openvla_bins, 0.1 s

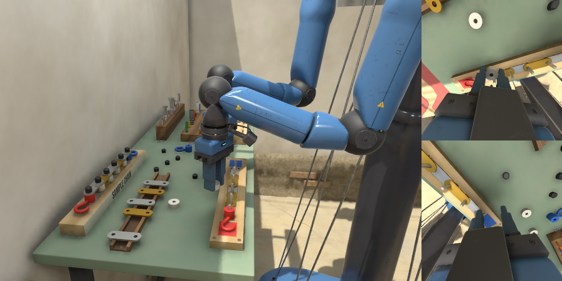R 26 32 947, 0 94 35, -83 -20 52, 40. L 8 104 767, -1 93 36, 60 -28 75, 27. Base. Camera 452, 1 -93 -36

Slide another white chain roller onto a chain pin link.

120 126 145 128 150 136 108 136 125 133 128 128 128 0 128 128 128
